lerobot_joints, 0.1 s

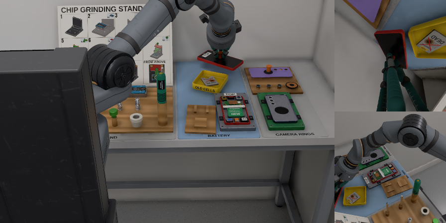R joints 45 -1 56 74 49 31 0, 696 -455 883, 64 -9 -76, -75 12 -65, 19. Torso joints 720. Base. Camera -729 -266 1568, 83 1 -55, 0 -100 -2
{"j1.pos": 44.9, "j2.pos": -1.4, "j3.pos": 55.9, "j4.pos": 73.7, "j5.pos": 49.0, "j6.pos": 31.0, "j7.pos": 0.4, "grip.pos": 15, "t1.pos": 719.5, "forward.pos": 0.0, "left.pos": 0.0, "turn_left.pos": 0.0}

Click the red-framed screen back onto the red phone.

{"j1.pos": 45.0, "j2.pos": 0.6, "j3.pos": 49.7, "j4.pos": 82.3, "j5.pos": 53.5, "j6.pos": 25.2, "j7.pos": 2.6, "grip.pos": 0, "t1.pos": 719.5, "forward.pos": 0.0, "left.pos": -0.1, "turn_left.pos": 0.0}
